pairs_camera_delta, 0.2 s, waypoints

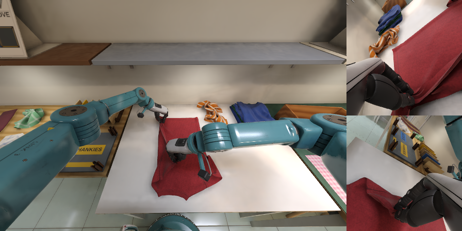R 11 173 464, 0 70 71, -90 -31 30, 0, tips 15 41 124, 23 52 126, 5 40 122. L -67 33 703, 0 70 71, -97 18 -18, 0, tips 15 -39 125, 21 -52 126, 2 -49 125. Base. Head 0 46. Camera 1338, 0 -70 -72

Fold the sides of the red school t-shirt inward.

R: position x=+27 y=+22 z=+25 rotation rx=+0.2 ry=+1.8 rz=+1.3 grip=+1 thumb thumb_x=+4 thumb_y=+31 thumb_z=-15 index index_x=-4 index_y=-23 index_z=-11 middle middle_x=+1 middle_y=-4 middle_z=-2 | L: position x=+5 y=+3 z=+3 rotation rx=+0.1 ry=+0.1 rz=-0.4 thumb thumb_x=+4 thumb_y=-35 thumb_z=-17 index index_x=-3 index_y=+23 index_z=-11 middle middle_x=+3 middle_y=+9 middle_z=-5 | base forward=+0 left=+0 turn_left=+0.0 | head pan=+0.0 tilt=-0.2
